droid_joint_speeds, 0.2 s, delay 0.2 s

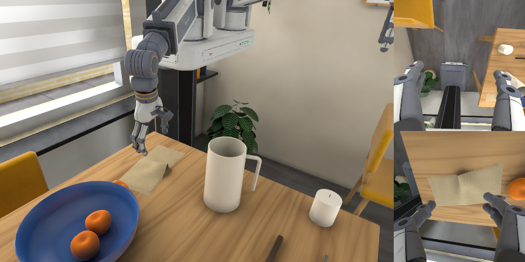R joints 69 73 5 0 -82 18, 180 -514 835, -6 15 -99, 4 -99 -15, 90, tips 0 -54 145, 12 53 147, -12 53 147. L joints -22 104 265 0 -104 112, 666 -80 1126, 0 0 -100, 0 -100 0, 126, tips 0 75 145, 12 -74 147, -12 -74 147. Torso joints 693. Camera 646 -978 1243, -48 72 -50, 82 57 3

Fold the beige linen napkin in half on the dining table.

[-0.03, -0.39, 0.001, -0.01, 0.66, -0.11, 0.47, 0.000, 0.072, 0.000, 0.000, -0.056, 0.000, 0.000, -0.050, 0.000, 0.00, 0.00, 0.000, 0.00, 0.00, 0.00, 0.00, 0.000, 0.000, 0.000, 0.000, 0.000, 0.000, 0.000, 0.000, 0.000, 0.000]
